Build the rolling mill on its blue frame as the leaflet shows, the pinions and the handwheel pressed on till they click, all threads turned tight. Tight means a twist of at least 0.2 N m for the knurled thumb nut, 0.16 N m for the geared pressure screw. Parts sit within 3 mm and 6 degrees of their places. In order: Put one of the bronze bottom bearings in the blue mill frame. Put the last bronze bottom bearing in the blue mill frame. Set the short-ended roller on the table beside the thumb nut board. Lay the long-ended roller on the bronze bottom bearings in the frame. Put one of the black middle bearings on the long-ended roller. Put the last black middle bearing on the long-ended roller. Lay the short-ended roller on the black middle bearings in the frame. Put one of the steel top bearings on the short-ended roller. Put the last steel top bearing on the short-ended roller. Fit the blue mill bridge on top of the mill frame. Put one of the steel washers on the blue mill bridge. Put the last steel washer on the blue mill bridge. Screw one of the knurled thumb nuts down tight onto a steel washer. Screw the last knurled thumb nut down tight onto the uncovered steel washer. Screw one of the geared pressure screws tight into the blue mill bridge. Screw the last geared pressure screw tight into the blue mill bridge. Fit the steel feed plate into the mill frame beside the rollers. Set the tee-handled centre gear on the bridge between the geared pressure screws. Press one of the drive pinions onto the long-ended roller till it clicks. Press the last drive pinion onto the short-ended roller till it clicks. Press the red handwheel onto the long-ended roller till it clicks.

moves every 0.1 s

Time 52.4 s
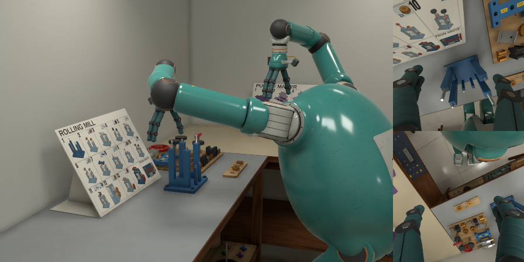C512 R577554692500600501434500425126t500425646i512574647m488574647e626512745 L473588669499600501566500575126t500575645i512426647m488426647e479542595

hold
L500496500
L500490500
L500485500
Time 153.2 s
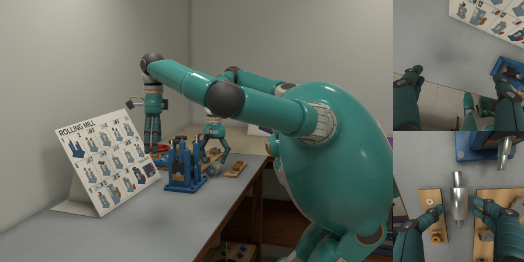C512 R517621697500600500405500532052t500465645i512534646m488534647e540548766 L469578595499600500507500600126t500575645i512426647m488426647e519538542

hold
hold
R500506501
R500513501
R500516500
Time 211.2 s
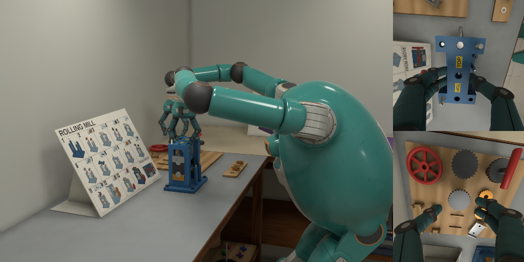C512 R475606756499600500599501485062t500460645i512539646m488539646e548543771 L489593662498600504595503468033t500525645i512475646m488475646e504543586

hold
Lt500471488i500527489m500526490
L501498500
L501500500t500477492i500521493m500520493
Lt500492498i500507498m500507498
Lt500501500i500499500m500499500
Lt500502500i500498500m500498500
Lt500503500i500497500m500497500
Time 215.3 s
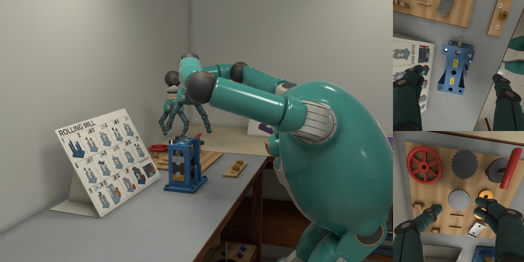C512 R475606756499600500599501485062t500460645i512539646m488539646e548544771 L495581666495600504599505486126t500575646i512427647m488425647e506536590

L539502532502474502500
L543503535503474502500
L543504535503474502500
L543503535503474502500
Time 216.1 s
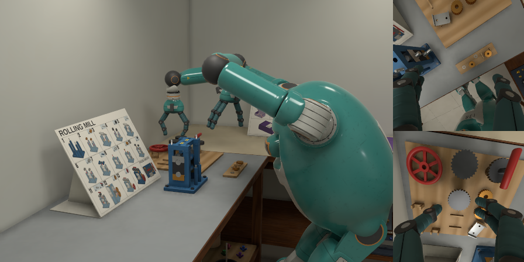C512 R475606756499600500599501485062t500460645i512539646m488539646e548544771 L531585697484599506578508562126t500575646i512427647m488425647e518526622

L532516526506471501500
L526525520506473502500e518500526
L519536515506476502500e514505522
L512537510505480501500
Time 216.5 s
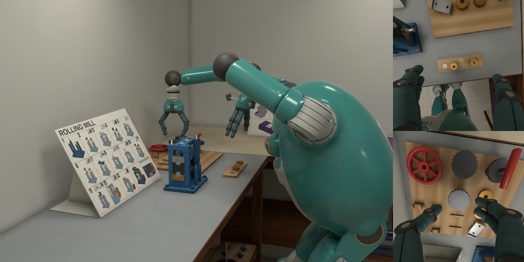C512 R475606756499600500599501485062t500460645i512539646m488539646e548543771 L542596707479597507546504589126t500575646i512427647m488425647e526526634

L506529504504486500500
L502516501503492500500
L500506500
hold
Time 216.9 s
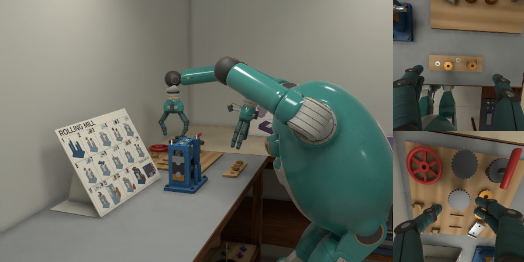C512 R475606756499600500599501485062t500460645i512539646m488539646e548543771 L544604708477597508533500594126t500575646i512427647m488425647e527529637

hold
L499501498500499500500t500492500i500508500m500509500
L499502497500497499500t500488500i500512500m500513500
L498503497500496499500m500511499
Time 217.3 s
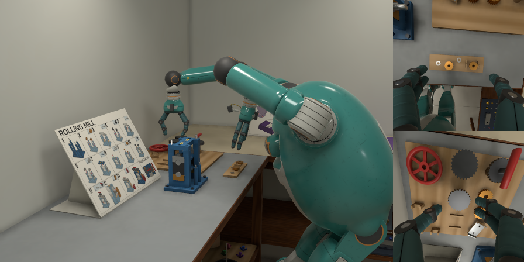C512 R475606756499600500599501485062t500460645i512539646m488539646e548543771 L543605707478597508531499595113t500566646i512436647m488436648e526529637

L498503498500496499500t500491499i500510499m500509499
L498502498500497498500t500494499i500511499m500510499
L498502497501497498500t500494500i500511500m500511500
L498503497501496499500t500494500i500512500m500511500
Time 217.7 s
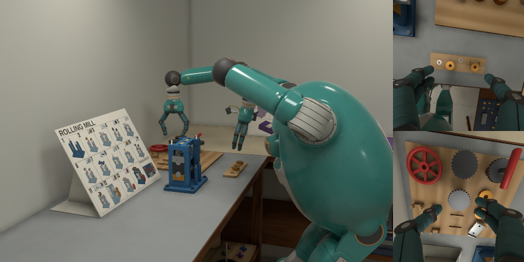C512 R475606756499600500599501485062t500460645i512539646m488539646e548543771 L543606706480598507526498596095t500559646i512447646m488446647e525530635

L498503496500495499500t500493500i500513496m500512498
L498504496500494498500t500492500i500512493m500512494
L496505495500493498500t500492500i500513486m500512489
L496506494501493498500t500492499i500512487m500513486
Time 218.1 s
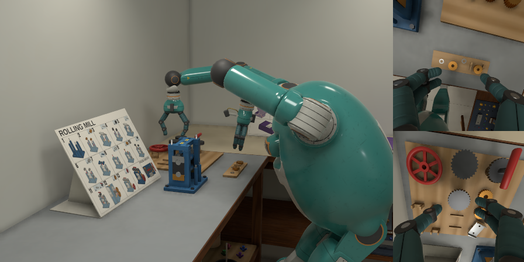C512 R475606756499600500599501485062t500460645i512539646m488539646e548543771 L541608704482598506516497599068t500549646i512465637m488463639e524531634

L496506494501493497500t500491495i500511491m500511489
L496506494500493497500t500491491i500510496m500510494
L496505494500492498500t500490488i500506499m500509498
L496505494500492498500t500488488i500505500m500506500
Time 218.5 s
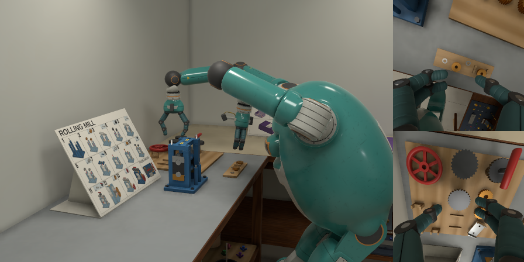C512 R475606756499600500599501485062t500460645i512539646m488539646e548543771 L540610701485599505504496600044t500537636i512475631m488475631e521532632

L496506494500493498500t500490492i500505500m500505500
L496506494500492497500t500492496m500504500
L496506494500492497500t500494499
L496506494500492498500t500495500
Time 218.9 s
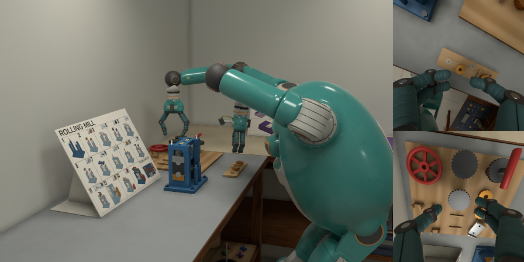C512 R475606756499600500599501485062t500460645i512539646m488539646e548543771 L538613698488599503492496600030t500527630i512479631m488479631e519534630

L496506494500492498500t500496500
L496505494500492497500t500495499i500502499m500502499
L496505494500492497500t500497500i500501500m500501500
L496506495500492498500t500498499i500503499m500502499
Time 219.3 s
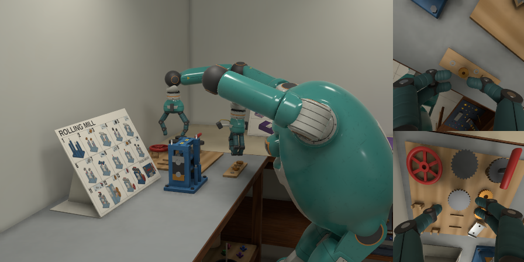C512 R475606756499600500599501485062t500460645i512539646m488539646e548543771 L536615696492600502480496598024t500522629i512481630m488481630e517535627

L497507495500492498500t500495497i500505498m500504498
L498507496500492498500t500499500i500499500m500499500
L498506497500492498500i500498501
L497506497500492498500
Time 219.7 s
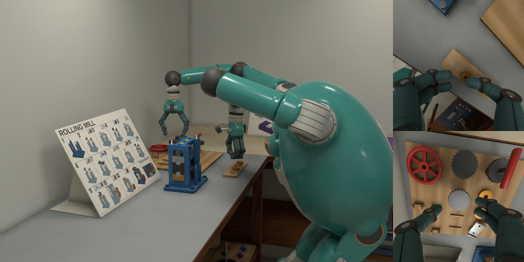C512 R475606756499600500599501485062t500460645i512539646m488539646e548543771 L535618694494600502469497595021t500520629i512482630m488481630e516537626

L497506497499493498500
L498507497499493498500
L498507497500493498500
L498505497500494498500
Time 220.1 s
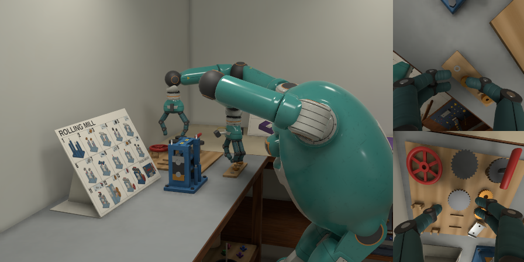C512 R475606756499600500599501485062t500460645i512539646m488539646e548543771 L534621693497600501459498591023t500521629i512480631m488480630e514539625

L499504498500495499500
L500504500500497499500
L500504500499497499500
L500504500
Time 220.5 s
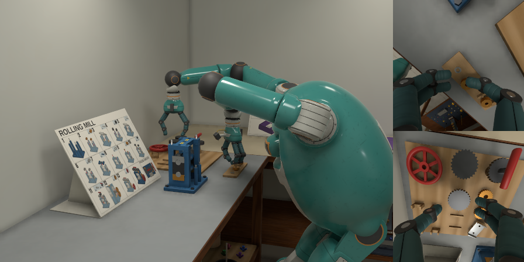C512 R475606756499600500599501485062t500460645i512539646m488539646e548543771 L534623692499600500453500588023t500521629i512480631m488480630e514540625

L500503500500498500500
L499503499500497500500
L499503499500497499500
hold
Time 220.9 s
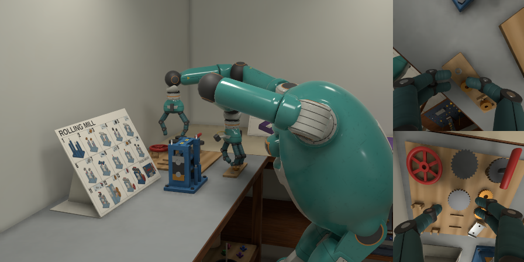C512 R475606756499600500599501485062t500460645i512539646m488539646e548543771 L534624692500600500450500586023t500521629i512480631m488480630e514541625

hold
hold
L501508501500500501500
L501515501
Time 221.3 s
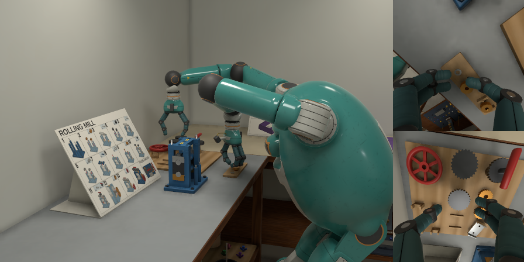C512 R475606756499600500599501485062t500460645i512539646m488539646e548543771 L534627692499600500450500586023t500521629i512480631m488480630e514542625

L501516500500500501500
L500513500
L500508500
hold
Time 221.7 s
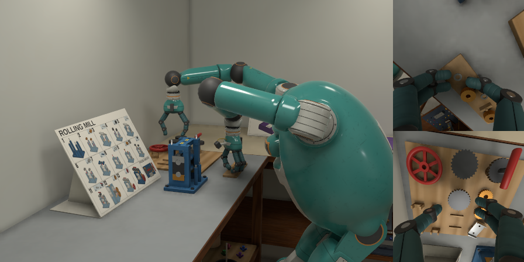C512 R475606756499600500599501485062t500460645i512539646m488539646e548543771 L534631692499600500450499586023t500521629i512480631m488480630e514545626

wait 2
L500501500
L500503500
L500505500
L500505500
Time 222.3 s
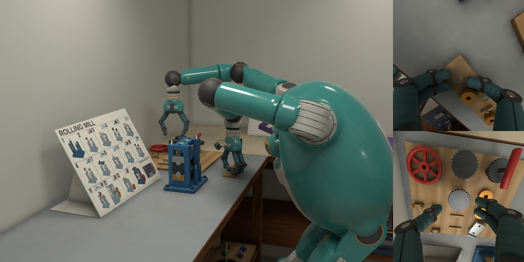C512 R475606756499600500599501485062t500460645i512539646m488539646e548543771 L534633692499600500450499586023t500521629i512480631m488480630e514546627

L500505500
L500505500e501499501
L500500500
Lm500500501e499502499
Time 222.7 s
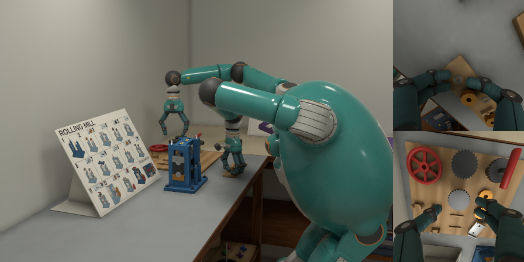C512 R475606756499600500599501485062t500460645i512539646m488539646e548543771 L534633692498600500450499586024t500521629i512480631m488480630e514545627

hold
hold
hold
hold
Lt500496500i500504500m500504500
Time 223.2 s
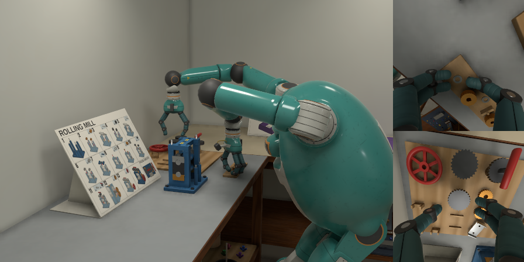C512 R475606756499600500599501485062t500460645i512539646m488539646e548543771 L534633692499600500450499586024t500521629i512480631m488480631e514546627

Lt500495500i500505500m500505500
L500501500i500505500
Lt500497500i500505500m500505500
Lt500497500i500505500m500505500
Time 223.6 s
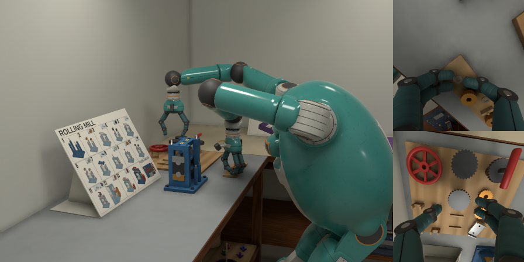C512 R475606756499600500599501485062t500460645i512539646m488539646e548543771 L534633692499600500450499586015t500516629i512485631m488484630e514546627

L500502500i500505500m500505500
Lt500497500i500505500m500505500
L500501500t500496500i500505500m500505500
Li500505500m500505500
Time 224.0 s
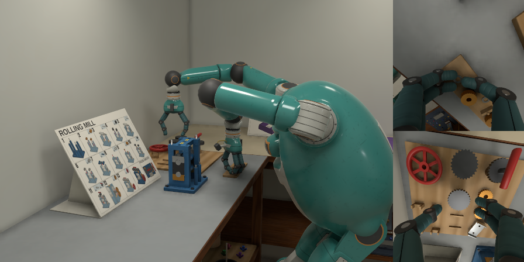C512 R475606756499600500599501485062t500460645i512539646m488539646e548543771 L534633692498600500450499586005t500513629i512491631m488490630e514546627

Lt500496500i500505500m500505500
Lt500500499i500501499m500501499
Lt500498498i500501498m500502498
Lt500497497i500502498m500503498
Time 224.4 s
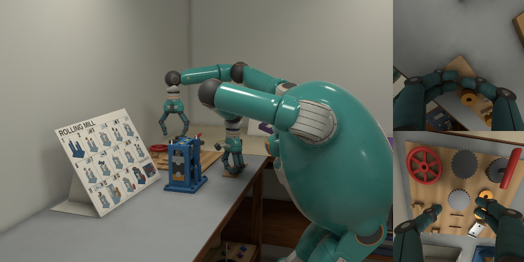C512 R475606756499600500599501485062t500460645i512539646m488539646e548543771 L534633692499600500450499586005t500513629i512492630m488490630e514546627

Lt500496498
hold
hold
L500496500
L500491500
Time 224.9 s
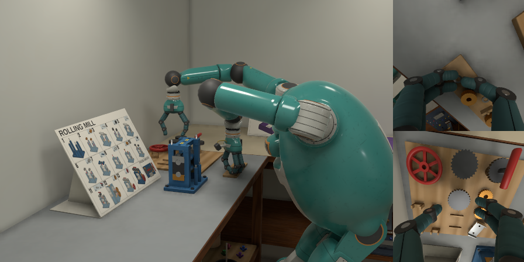C512 R475606756499600500599501485062t500460645i512539646m488539646e548543771 L534633692499600500450499586005t500513629i512492630m488490631e514546627

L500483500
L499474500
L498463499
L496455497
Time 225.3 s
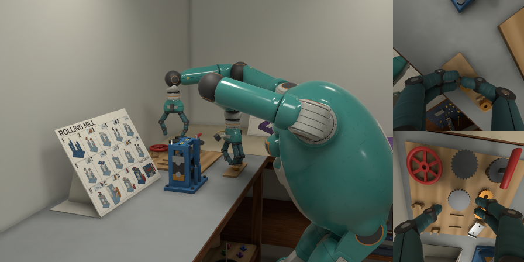C512 R475606756499600500599501485062t500460645i512539646m488539646e548543771 L534621692498600500450499586004t500512629i512493630m488490631e514539624

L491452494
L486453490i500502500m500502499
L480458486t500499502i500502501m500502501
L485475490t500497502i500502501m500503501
